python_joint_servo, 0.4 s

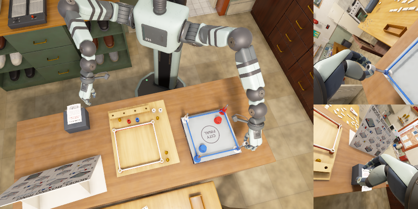R joints 130 33 58 103 59 4 -22, 563 -170 193, 0 0 -100, 100 0 0, 18, tips 13 18 104, 13 61 105, 5 36 62, -8 34 56. L joints 151 36 -35 82 -3 -18 -16, 486 613 171, 0 -1 -100, -84 -54 0, 14, tips 13 -26 104, 20 -53 106, 5 -52 105, -8 -36 46. Torso joints 756. Base. Camera 846 311 1137, -37 -16 -92, -37 93 -1
right.servo_j([2.276, 0.580, 1.006, 1.792, 1.035, 0.069, -0.383])
right.gripper.move(0.018)
right.move_thumb(0.013, 0.018, 0.104)
right.move_index(0.013, 0.061, 0.105)
right.move_middle(0.005, 0.036, 0.062)
right.move_ring(-0.008, 0.034, 0.056)
left.servo_j([2.629, 0.628, -0.604, 1.425, -0.050, -0.316, -0.275])
left.gripper.move(0.014)
left.move_thumb(0.013, -0.026, 0.104)
left.move_index(0.020, -0.053, 0.106)
left.move_middle(0.005, -0.052, 0.105)
left.move_ring(-0.008, -0.036, 0.046)
torso.move(0.756)
base.move(0.000, 0.000, 0.000)

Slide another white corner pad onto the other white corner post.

right.gripper.move(0.019)
right.move_ring(-0.008, 0.034, 0.055)
left.servo_j([2.632, 0.658, -0.602, 1.429, -0.067, -0.290, -0.274])
left.gripper.move(0.000)
left.move_thumb(0.013, -0.036, 0.101)
left.move_index(0.019, -0.048, 0.104)
left.move_middle(0.005, -0.048, 0.103)
left.move_ring(-0.008, -0.035, 0.047)
